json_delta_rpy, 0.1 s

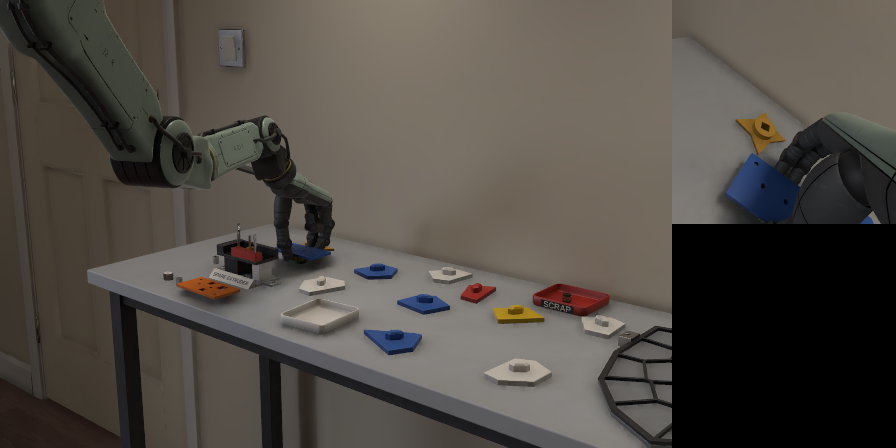R 770 267 32, 0 0 -100, 100 1 0, 52, tips 19 20 149, 31 91 150, 8 91 150, -13 49 74. Camera -401 -961 499, 70 68 -24, 69 -72 -1

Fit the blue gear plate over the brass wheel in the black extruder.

{"arm": {"position": {"x": 0.0, "y": 0.0, "z": 1.6}, "grip": 0.32, "ring": {"ring_x": 0.0, "ring_y": 1.0, "ring_z": -0.9}}}
